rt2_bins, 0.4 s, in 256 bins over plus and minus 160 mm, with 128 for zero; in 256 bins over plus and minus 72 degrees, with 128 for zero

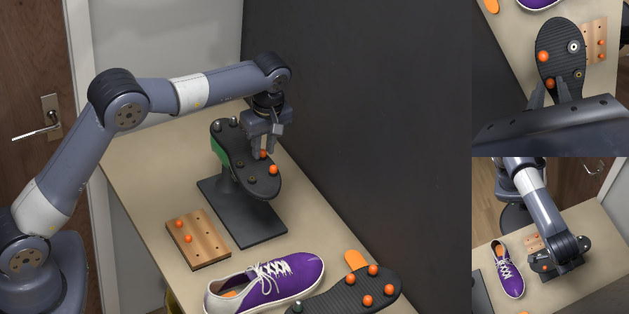R 578 242 213, 0 0 -100, -90 -43 0, 25. Camera 377 -1030 1442, 8 71 -70, 100 -7 4

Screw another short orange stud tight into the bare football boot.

0 129 128 128 128 128 152 255
